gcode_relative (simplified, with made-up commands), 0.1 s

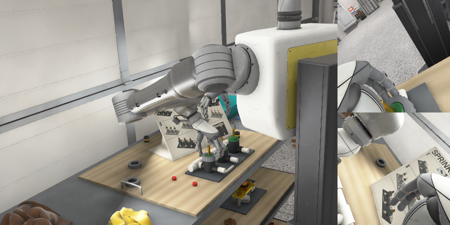R 606 -161 200, 0 0 -100, 55 84 0, 76, tips 11 5 134, 26 97 136, 7 97 136, -11 43 71. L 468 -9 92, 0 0 -100, 86 51 0, 56, tips 13 -14 134, 26 -86 135, 6 -86 135, -11 -46 60. Base. Camera -700 833 741, 83 -47 -30, -52 -85 -7

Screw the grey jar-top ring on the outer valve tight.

T1 G91 G1 X0.0 Y0.0 Z0.0 A0.0 B0.0 C0.0 S76.0
T2 G91 G1 X0.0 Y0.0 Z0.0 A-0.5 B0.1 C2.9 S56.1
T2 M100 (thumb) -0.4 1.4 -0.9
T2 M100 (index) 0.1 -1.0 0.1
T2 M100 (middle) -0.2 -1.2 0.2
